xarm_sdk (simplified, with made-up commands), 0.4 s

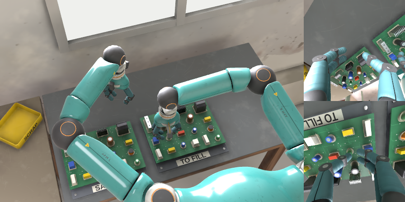R 419 128 63, 0 0 -100, 5 100 0, 11, tips 0 -15 145, 12 14 146, -12 14 147. L 566 276 131, -1 0 -100, -62 -79 0, 38, tips 0 28 146, 12 -27 147, -12 -27 147. Base. Camera -244 326 1289, 55 -12 -83, -20 -98 1
right.set_servo_cartesian([419.0, 128.0, 62.8, -179.9, 0.2, 177.3])
right.set_gripper_position(77)
right.move_thumb(0.0, -14.8, 145.4)
right.move_index(11.5, 13.6, 146.4)
right.move_middle(-11.5, 13.7, 146.6)
left.set_servo_cartesian([566.2, 275.7, 131.1, 179.7, 0.2, -38.2])
left.set_gripper_position(257)
left.move_thumb(0.0, 28.4, 145.6)
left.move_index(11.5, -26.7, 147.0)
left.move_middle(-11.5, -26.9, 146.7)
base.move(0.0, 0.0, 0.0)

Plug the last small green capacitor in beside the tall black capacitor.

right.set_servo_cartesian([419.0, 128.3, 42.4, -180.0, 0.2, 177.6])
right.set_gripper_position(81)
right.move_thumb(0.0, -15.3, 145.7)
right.move_index(11.5, 13.8, 146.3)
right.move_middle(-11.5, 13.7, 146.4)
left.set_servo_cartesian([566.4, 275.7, 131.0, 179.7, 0.2, -38.2])
left.set_gripper_position(260)
left.move_thumb(0.0, 28.5, 146.1)
left.move_index(11.5, -26.9, 146.9)
left.move_middle(-11.5, -27.5, 146.6)
base.move(0.2, 0.0, 0.0)
